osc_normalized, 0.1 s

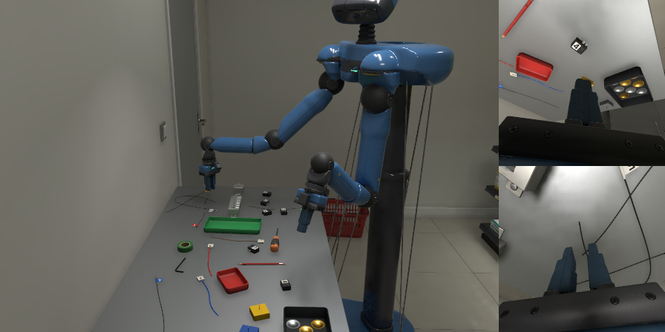R 627 -377 72, 0 -1 -100, 83 56 0, 20. L 414 407 203, 36 20 -91, -50 87 0, 0. Base. Camera 835 1642 853, -19 -93 -32, -98 20 -2

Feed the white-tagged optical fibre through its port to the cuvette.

[-0.006, 0.008, -0.066, 0.000, 0.000, 0.000, 0.57, 0.000, 0.000, 0.000, 0.000, 0.000, 0.000, 0.98, 0.000, 0.000, 0.000]
